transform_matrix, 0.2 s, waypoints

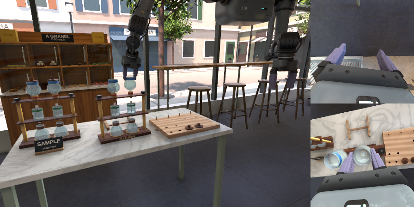R 65 -746 1070, -41 -10 -91, -24 97 0, 49. L 389 -50 1033, 0 0 -100, 0 100 0, 94. Base. Camera 1110 -818 1181, -95 20 -25, 21 98 -2
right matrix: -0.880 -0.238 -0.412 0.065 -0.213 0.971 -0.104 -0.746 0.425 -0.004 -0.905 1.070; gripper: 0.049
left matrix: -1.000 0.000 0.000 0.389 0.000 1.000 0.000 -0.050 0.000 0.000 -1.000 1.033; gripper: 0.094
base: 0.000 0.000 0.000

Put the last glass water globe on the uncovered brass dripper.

right matrix: -0.879 -0.238 -0.412 0.065 -0.213 0.971 -0.105 -0.746 0.425 -0.004 -0.905 1.064; gripper: 0.043
